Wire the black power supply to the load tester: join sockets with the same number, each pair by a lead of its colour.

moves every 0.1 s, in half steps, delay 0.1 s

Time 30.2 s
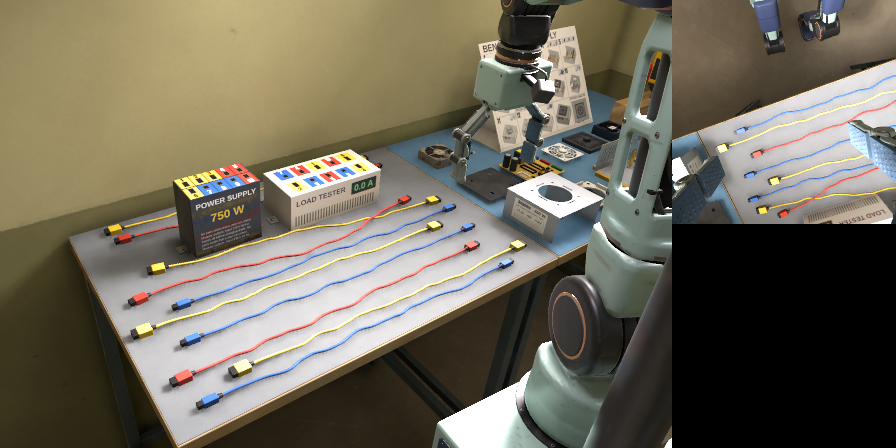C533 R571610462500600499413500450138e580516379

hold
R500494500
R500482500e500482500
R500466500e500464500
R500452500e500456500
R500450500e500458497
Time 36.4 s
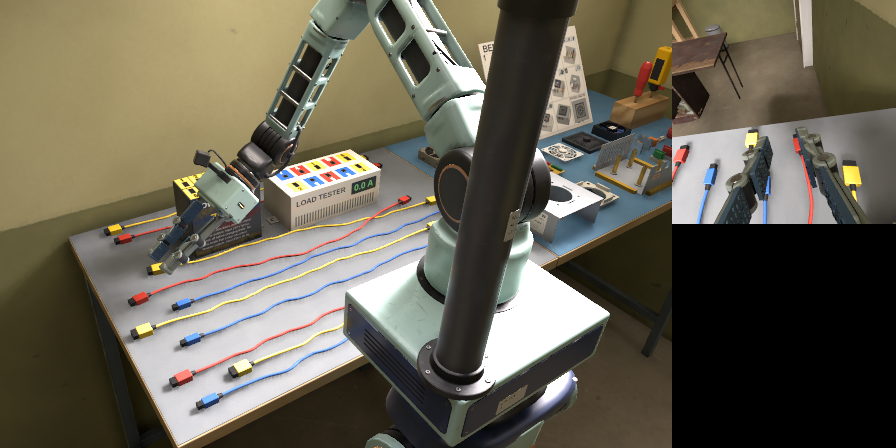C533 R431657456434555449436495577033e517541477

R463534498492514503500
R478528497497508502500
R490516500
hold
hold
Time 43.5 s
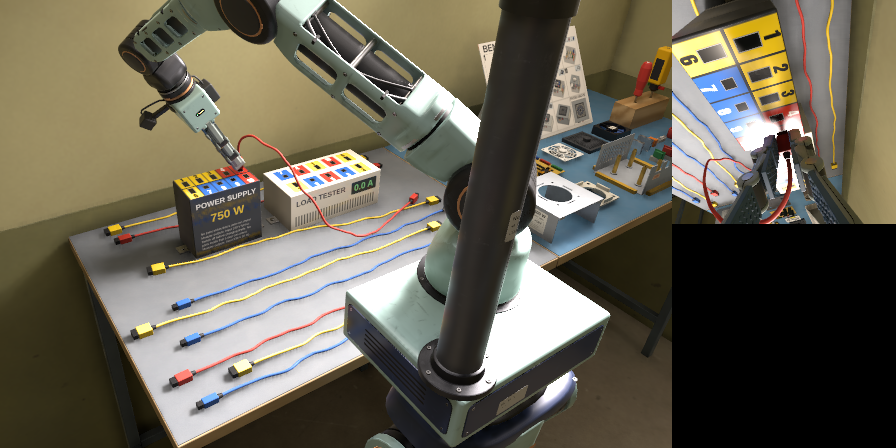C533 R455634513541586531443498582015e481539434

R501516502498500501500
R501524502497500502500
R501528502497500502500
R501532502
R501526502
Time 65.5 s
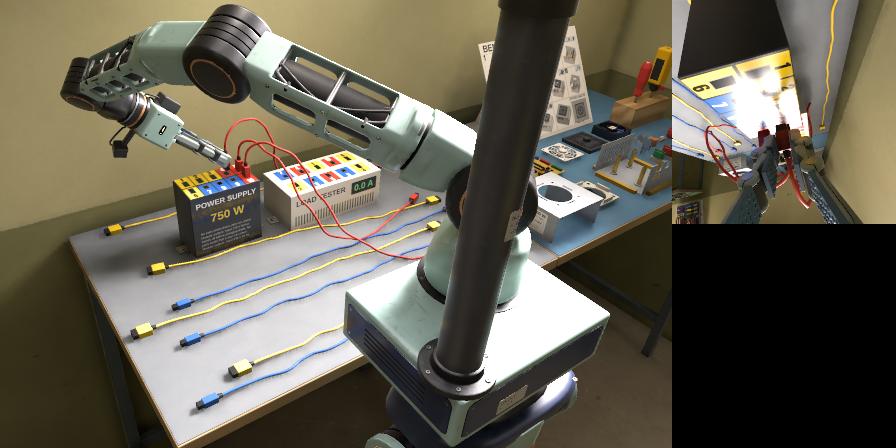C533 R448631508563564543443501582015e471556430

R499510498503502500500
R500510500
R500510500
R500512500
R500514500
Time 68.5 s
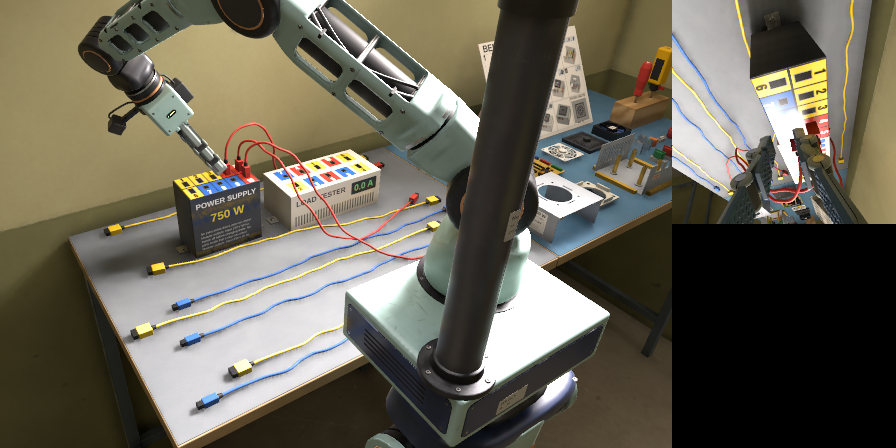C533 R449628495542586529443500582026e481535426

R529502453477502530500
R530504450479500531500
R529508448479500531500
R526512448477500530500
R523516445476500528500
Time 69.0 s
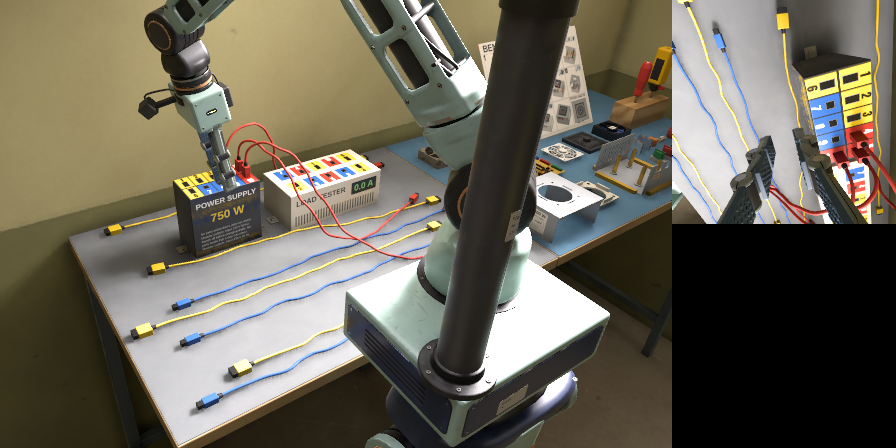C533 R457630480512599509443500582026e505513426

R519518443477500530500
R518522441477500530500
R515526441477500530500
R513528440477500530500
R508530441477500530500
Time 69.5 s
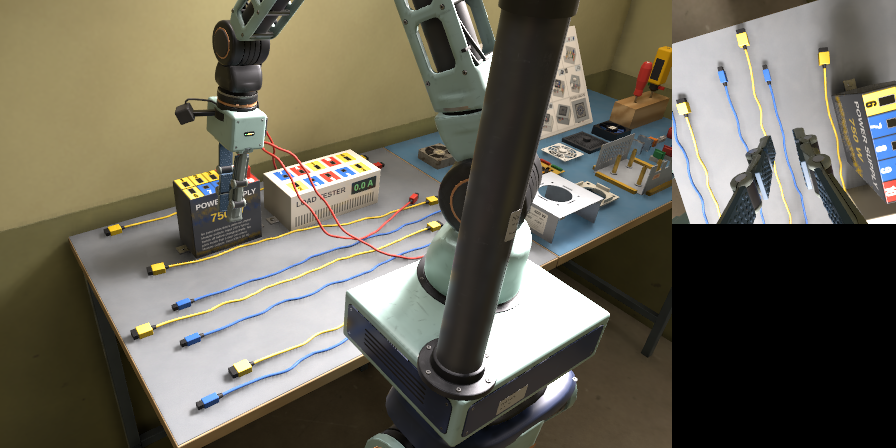C533 R461635465487599491443500582026e517507428

R503532440477500530500
R499536443477500530500
R497540442477500530500
R493540445476500531500
R490542447476500531500
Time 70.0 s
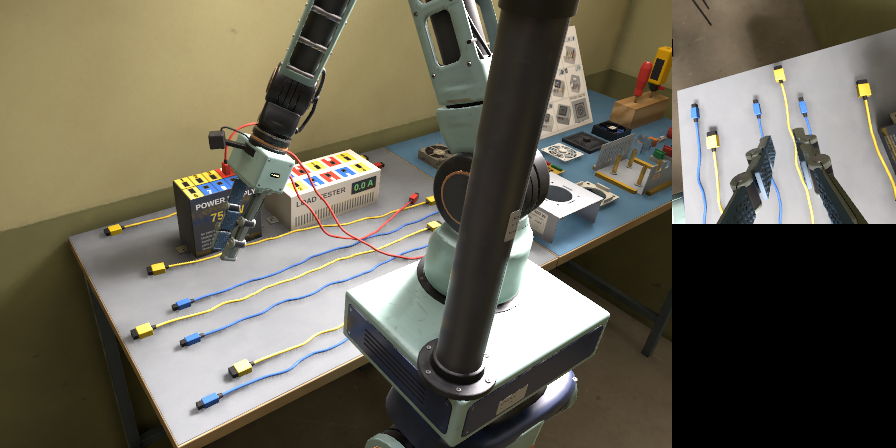C533 R461645449460587472443500582026e523507439

R485542451479500531500
R484542452479498531500
R482544456477498532500
R480544460477500532500
R479548463480500530500
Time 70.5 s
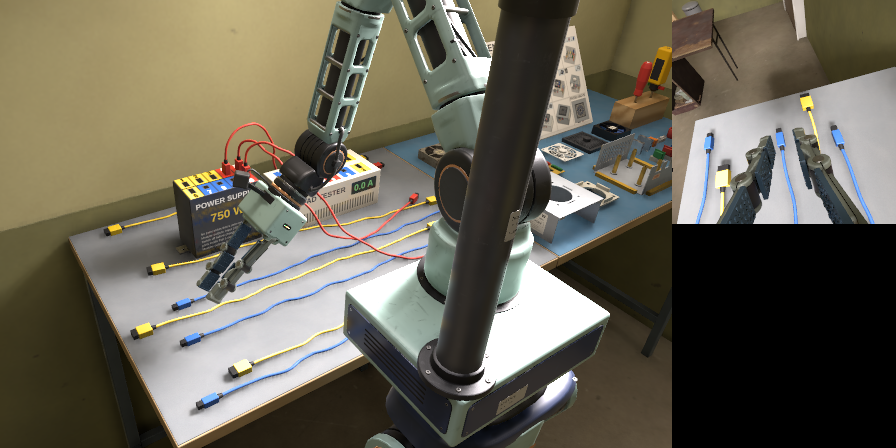C533 R456658436436562455443500582026e523529471

R480548467484500525500
R485542476489500516500
R492530486
R495516494
R499506498
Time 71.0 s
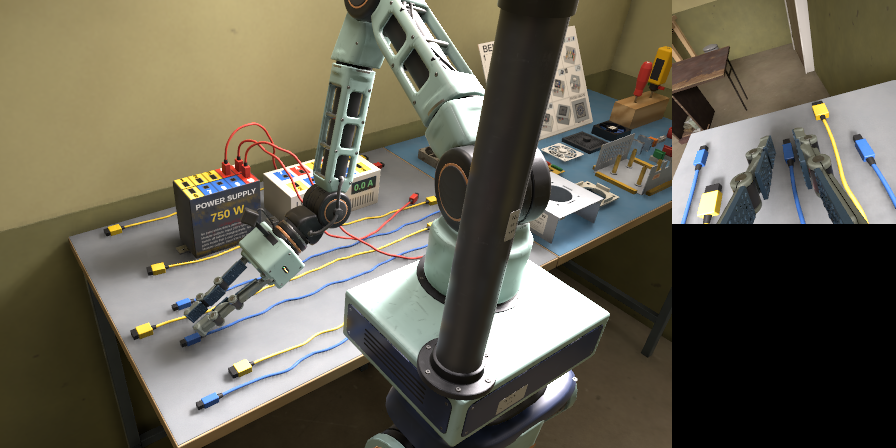C533 R453667430429550451443500582026e520548483

R500502500500500500500
R502500499
hold
hold
hold
R498510501500500500496
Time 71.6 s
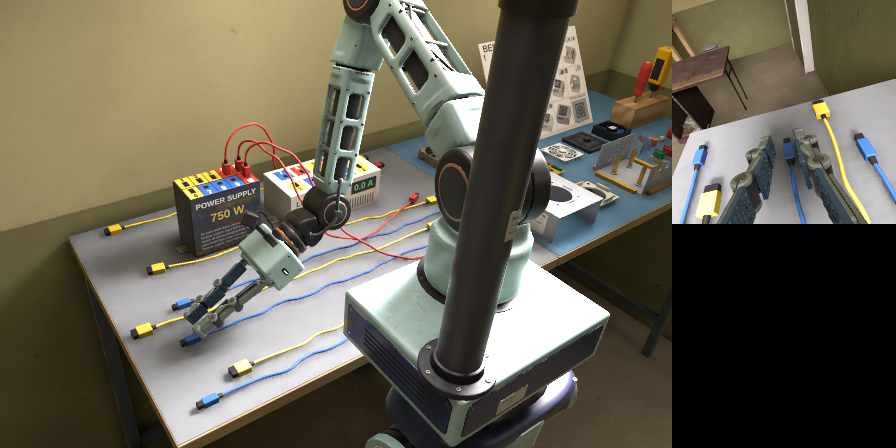C533 R453667430429550451443500582026e520548483

R497520500500498500500
R497526500
R500524500
R500518500
R500514500
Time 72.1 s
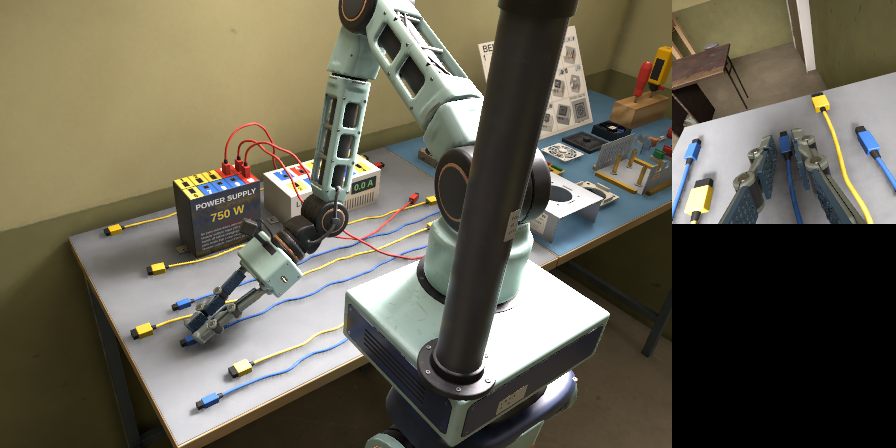C533 R453672430429550450442500582022e518553485

hold
R500506500502500499490
R500506500502500499490
R500506503502500499480
hold
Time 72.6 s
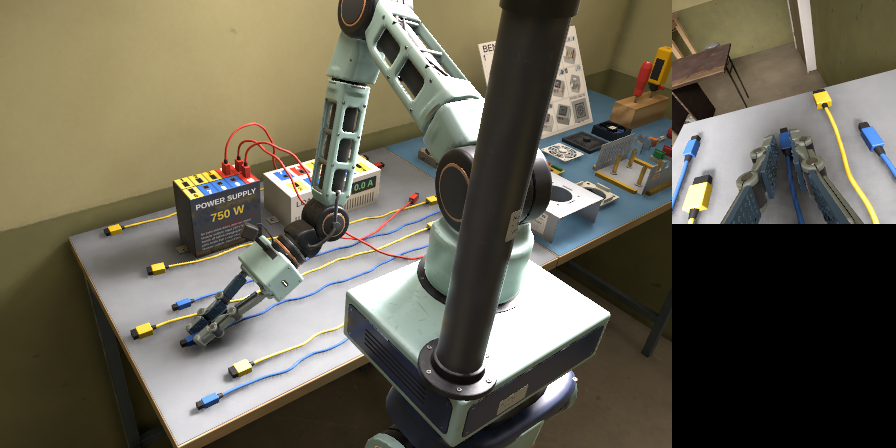C533 R453673429429549449442500581012e518555485

R498506507502502499500
hold
hold
hold
R502486516505502494500
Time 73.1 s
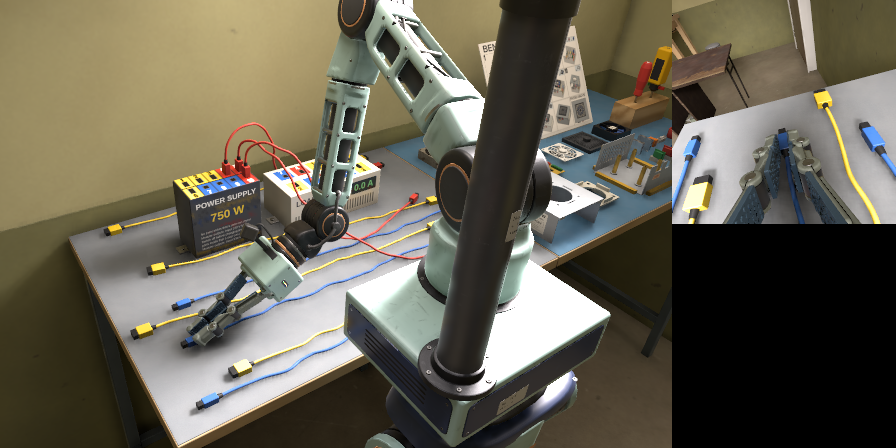C533 R453673429429549449442500581011e518555485

R507464530510502487500
R514448535514500479500
R517444542519500473500
R517444552521500472500
R517444560521500472500
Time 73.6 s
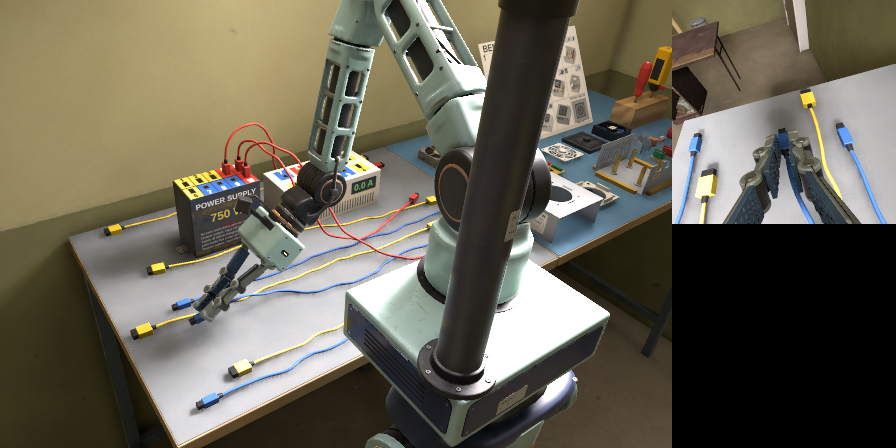C533 R456662438439567457443500582011e521528469

R517446565521500472500
R513446568521500472500
R511448572521500472500
R511448572521502472500
R507450572521502469500
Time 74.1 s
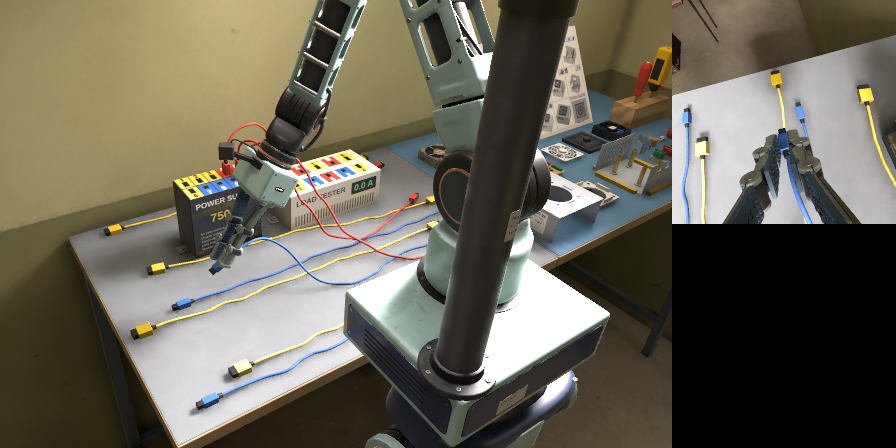C533 R460649454457585471442499582011e522512448

R504452572521500469500
R501458572521500469500
R497462570521500472500
R493466568521500472500
R493470563523502470500
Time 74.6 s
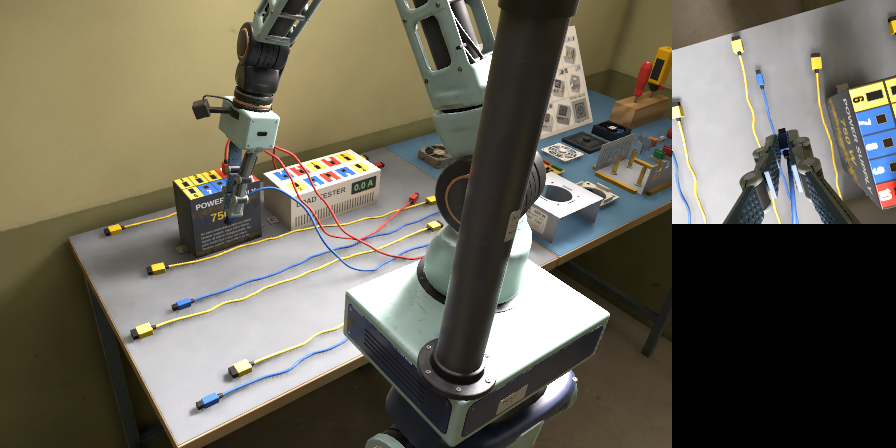C533 R461635476485598491443499582011e515509433

R487472560523502470500
R484476555523500470500
R483484550521500469500
R482488546521502472500
R480492540521500472500
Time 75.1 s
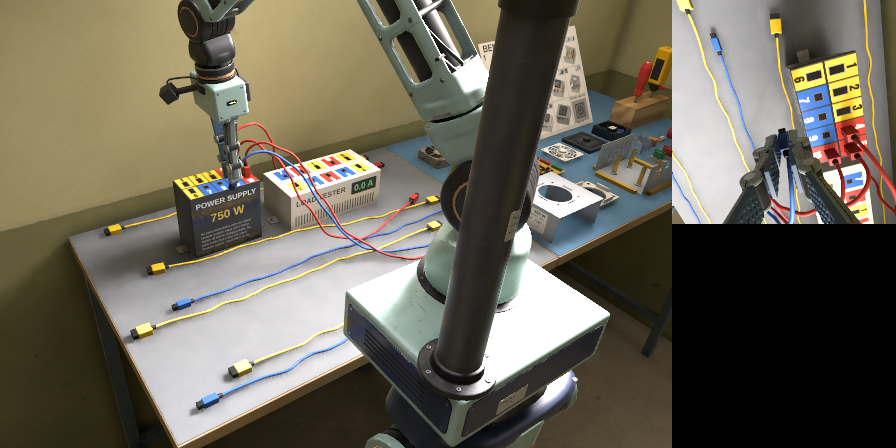C533 R458628490510599508443499582011e504514430

R479496536521500472500
R480504533523500470500
R484510532522500473500
R492516526516500481500
R499518518508500491500
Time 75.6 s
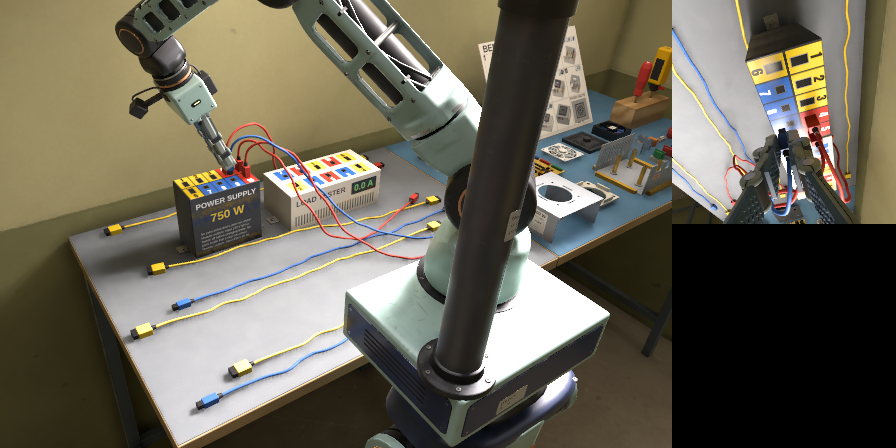C533 R453628500536589527443498582011e487528428

R503512510
hold
hold
R500500500
hold
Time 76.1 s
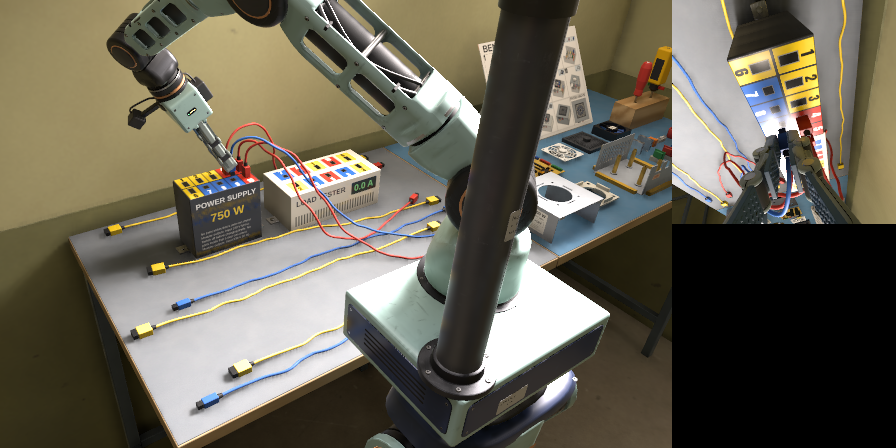C533 R453630503539587530443497582011e484532428

R501508502500500497500
R501514502
R501514502
R500510500
R502512499
R500514500
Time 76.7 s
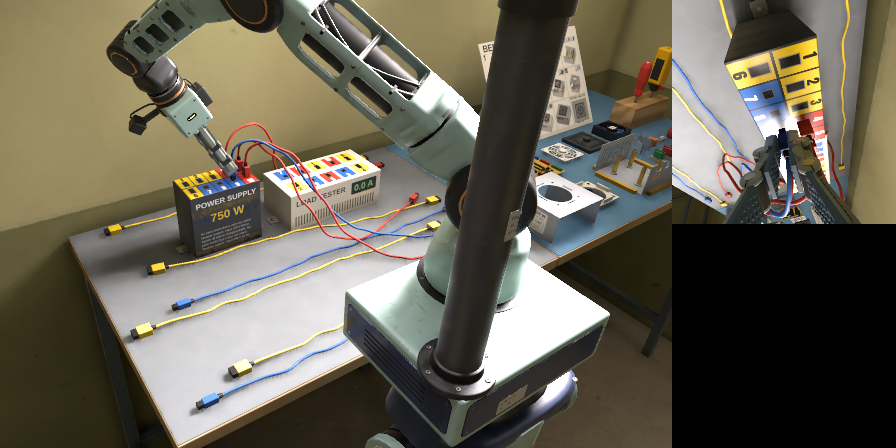C533 R453633503540586530443498582011e483534428

R500518500
R500522500498500501500
R500528500497500502500
R501530502
hold
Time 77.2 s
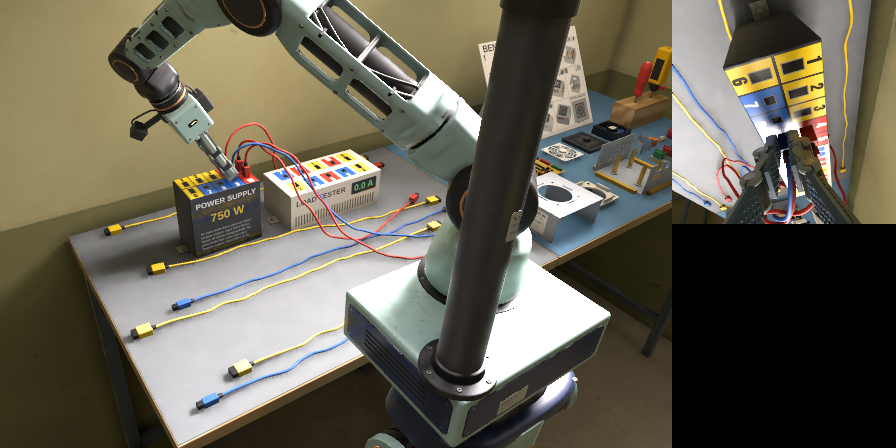C533 R453635503540586530443498582011e482535429

hold
R500514500
R500504500499500498500
R500498500
R500496500
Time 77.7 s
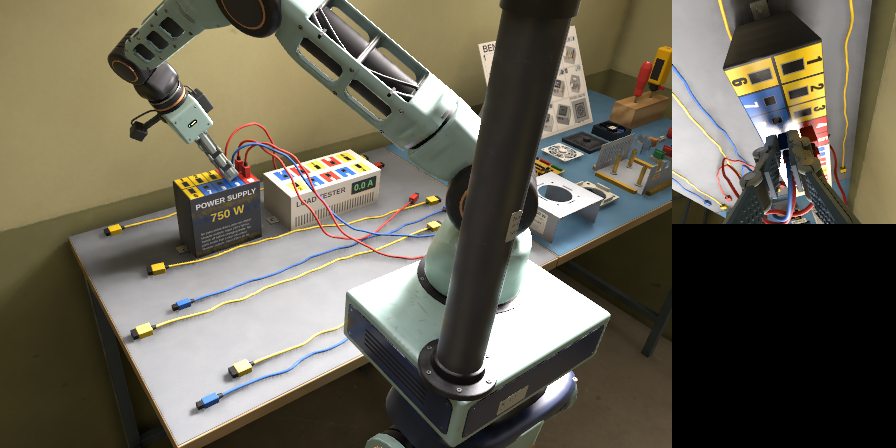C533 R453635503541586530443498582011e482535429

hold
hold
R502498499500500500510
R500498497500500500505
R498494494
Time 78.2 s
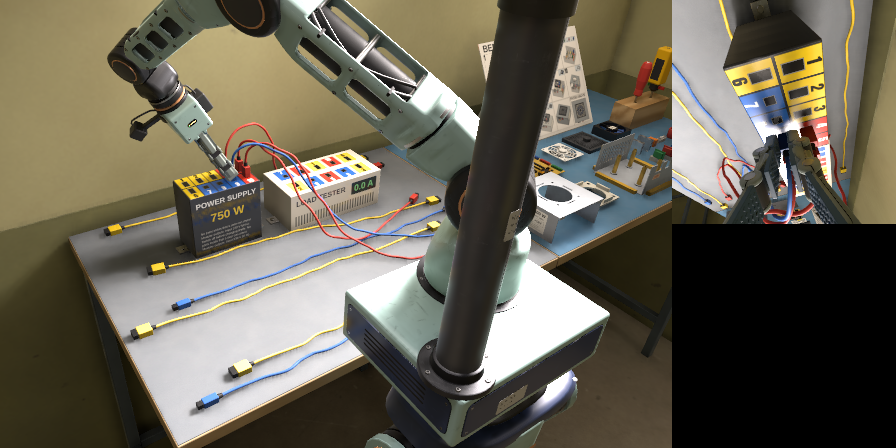C533 R453635503541586530443499582014e482535429

R490490490
R482482486
R477476480498500501523
R484478472489498506500
R495484466476498511500
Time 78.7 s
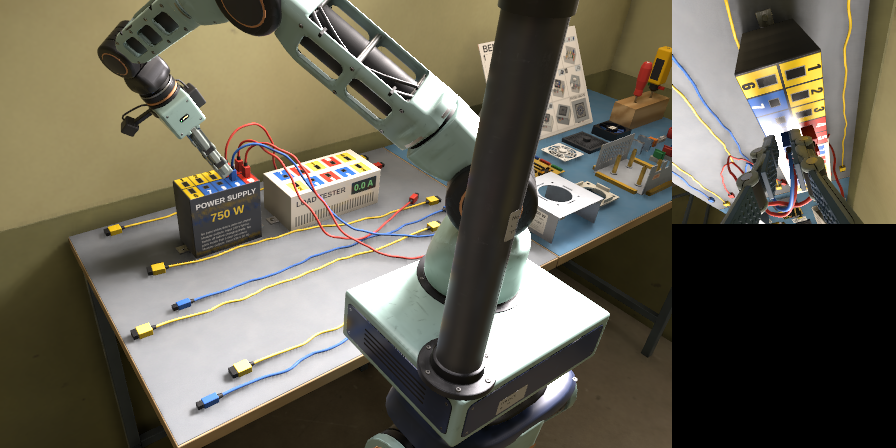C533 R450631500541587529443499582018e482534427

R507492467468498514500
R515498466466500515500
R518506461465500517500
R522510456465500517500
R525514451466502518500
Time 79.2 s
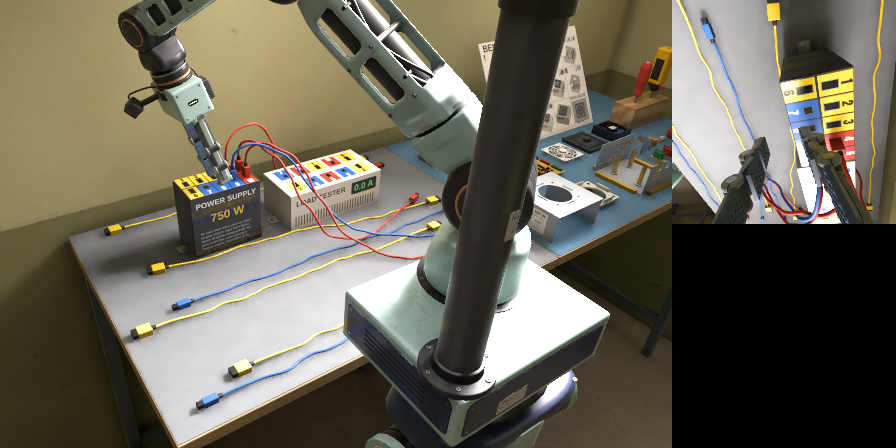C533 R451630490528596505441513580039e491526433

R528516444466504518500
R530520440467504520500
R532524433468504521500
R533528427470504523500
R533530425471504525500
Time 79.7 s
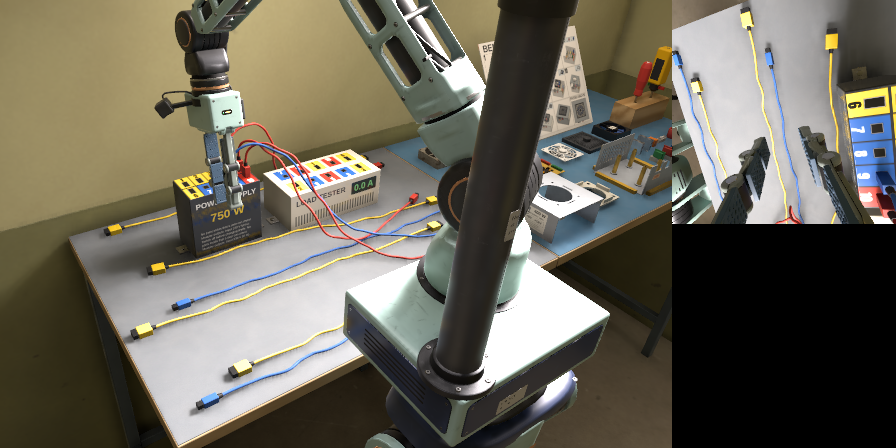C533 R460636472508596473439526575039e505517440

R532532420473504528500
R533534417475506529500
R530534417477506530500
R527536417479504531500
R526538418481502532500
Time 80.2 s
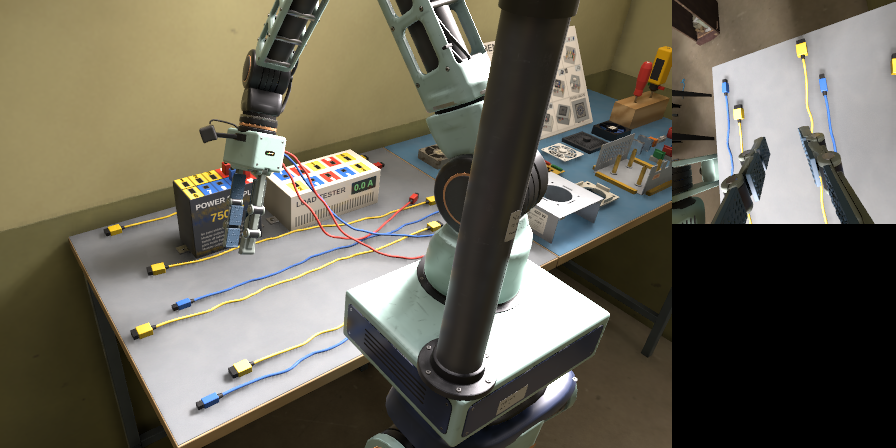C533 R468645450481586452435525572039e516514447

R524540419483502533500
R520540424484502535500
R517538430487502535500
R513538435488500537500
R511538439489498536500
